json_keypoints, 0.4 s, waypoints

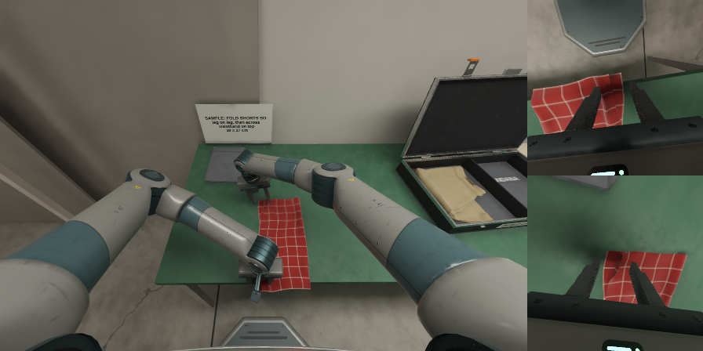R 658 10 32, 0 -21 -98, 0 -98 21, 59. L 321 14 32, 0 3 -100, 1 100 3, 58. Base. Head 0 49. Camera 135 1 808, 66 0 -75, 0 -100 0
{"right": {"points": [658.5, 35.3, 148.7, 658.5, 48.1, 23.0, 658.2, -29.0, 40.0]}, "left": {"points": [321.0, 10.0, 152.0, 320.9, 53.2, 33.4, 320.5, -24.9, 30.7]}, "base": [0.0, 0.0, 0.000], "head": [0.000, 0.849]}

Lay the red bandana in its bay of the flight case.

{"right": {"points": [658.0, 60.2, 159.1, 657.3, 90.7, 36.0, 658.4, 9.0, 43.1]}, "left": {"points": [319.2, 43.3, 162.3, 320.1, 84.9, 42.5, 317.5, 2.8, 42.1]}, "base": [0.1, -0.1, 0.000]}
